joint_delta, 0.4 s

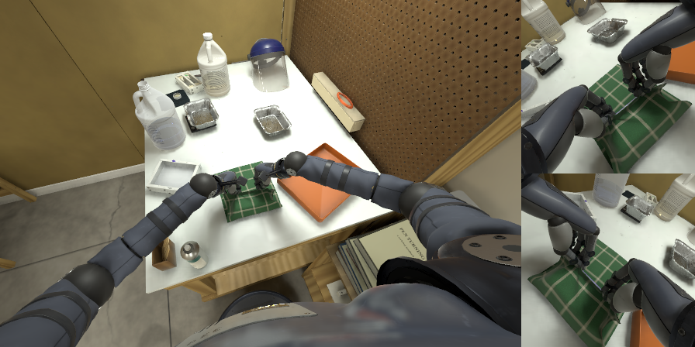R joints 35 39 -62 91 47 -44 31, 517 -122 924, -16 22 -96, 93 35 -7, 0, tips 15 46 121, 19 55 125, 4 52 124, -12 48 121, -28 50 109. L joints 33 16 -61 84 25 -55 48, 514 -35 925, -15 -24 -96, -96 27 8, 0, tips 16 -52 119, 21 -58 127, 4 -50 123, -13 -47 122, -28 -50 109. Torso joints 900. Base. Head -15 55. Camera 119 -19 1601, 55 -15 -82, -26 -97 0

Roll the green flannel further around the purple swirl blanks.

R538470490434579463452500t504524487i501480491m500494497r500501500l500500500 L535481496437575489471500t504482489i498523490m501506498r500500500l500500500 T501 B500500500
